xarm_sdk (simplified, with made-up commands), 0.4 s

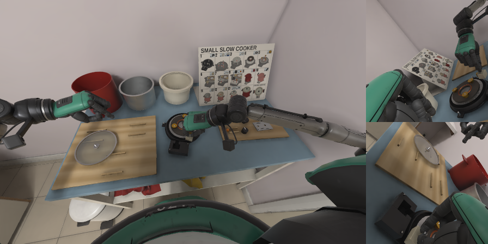R 364 -87 86, 19 5 -98, 25 96 10, 0, tips 15 39 124, 16 54 125, 6 45 62, -10 43 56, -22 42 51. L 418 191 189, 18 -54 -82, -26 78 -57, 0, tips 21 -44 80, 18 -48 124, 6 -43 74, -10 -40 66, -22 -39 60. Base. Head -9 48. Camera 102 -12 513, 61 -10 -79, -16 -99 1
right.set_servo_cartesian([364.3, -87.3, 85.5, 174.3, 9.7, 164.4])
right.set_gripper_position(0)
right.move_thumb(15.1, 38.5, 123.7)
right.move_index(16.5, 54.5, 125.1)
right.move_middle(6.4, 45.1, 62.5)
right.move_ring(-10.0, 43.2, 55.8)
right.move_little(-21.9, 41.8, 50.8)
left.set_servo_cartesian([418.4, 191.3, 188.6, -145.4, 0.1, -161.2])
left.set_gripper_position(0)
left.move_thumb(20.8, -44.2, 80.3)
left.move_index(17.6, -47.5, 124.5)
left.move_middle(5.9, -43.2, 74.5)
left.move_ring(-9.7, -40.2, 65.8)
left.move_little(-22.4, -39.0, 59.8)
base.move(0.0, 0.0, 0.0)
head.move(-9.0, 48.5)

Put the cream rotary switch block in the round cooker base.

right.set_servo_cartesian([342.5, -30.4, 85.5, 174.4, 11.2, 174.6])
right.move_thumb(16.3, 48.1, 120.7)
right.move_index(18.3, 44.6, 121.0)
right.move_middle(6.3, 45.1, 62.3)
right.move_ring(-10.2, 43.4, 55.6)
right.move_little(-21.5, 41.8, 50.8)
left.set_servo_cartesian([418.2, 191.2, 188.6, -145.4, 0.1, -161.2])
left.move_thumb(20.7, -44.3, 80.3)
left.move_index(17.5, -47.5, 124.4)
left.move_middle(6.7, -43.0, 74.4)
left.move_ring(-9.7, -40.2, 65.7)
left.move_little(-22.4, -39.0, 59.7)
base.move(0.1, -0.1, 0.0)
